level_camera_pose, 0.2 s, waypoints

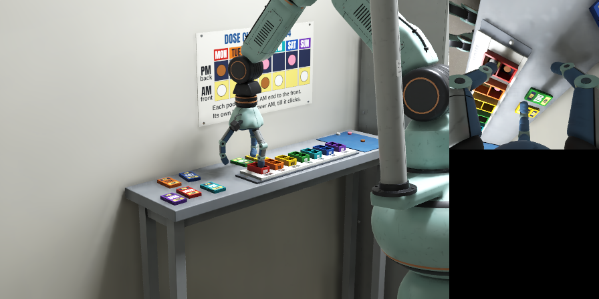R 52 527 1742, 0 100 0, -63 0 77, 100, tips 0 -58 147, 50 29 146, -50 29 147. Base. Camera 1416, 0 28 96, 100 2 0
R513632685500600500437500577100t500500500i500500500m500500500 B500500500

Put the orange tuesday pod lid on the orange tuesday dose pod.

R513629685500600500437500577100
